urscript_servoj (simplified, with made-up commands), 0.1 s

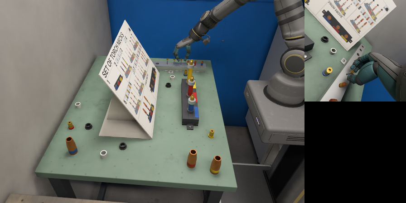R joints 42 28 -3 107 59 31 -92, 446 -268 63, -1 0 -100, 100 -1 -1, 17, tips 13 24 104, 20 54 105, 5 54 105. Torso joints 568. Base. Camera 514 737 627, 6 -76 -64, -100 -7 0
servoj([0.7274, 0.4811, -0.0604, 1.8666, 1.0236, 0.5324, -1.6007])
rq_move(201)
set_thumb([0.013, 0.024, 0.104])
set_index([0.020, 0.054, 0.105])
set_middle([0.005, 0.054, 0.105])
set_torso([0.568])
set_base([0.000, 0.000, 0.0000])

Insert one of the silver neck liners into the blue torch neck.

rq_move(229)
set_thumb([0.013, 0.029, 0.104])
set_index([0.020, 0.049, 0.105])
set_middle([0.005, 0.050, 0.105])
